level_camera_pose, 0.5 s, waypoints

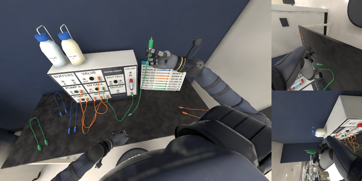R 47 179 344, -80 -50 -33, -55 38 75, 0, tips 17 36 107, 19 52 108, 7 44 65, -10 43 58, -22 41 53. L -105 678 166, -8 64 76, -97 -21 8, 21, tips 16 -22 107, 17 -72 108, 7 -43 74, -10 -40 66, -21 -39 59. Base. Head -26 52. Camera 763, 0 78 62, 100 0 0
R512545336420450467445538575000t500500500i500500500m500500500r500500500l500500500 L474670291492564576403479508021t500500500i500500500m500500500r500500500l500500500 B500500500 E500500

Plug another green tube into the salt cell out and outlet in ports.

Rt501505498i501495497m500500499 L472663298489565575403476507021l499500500
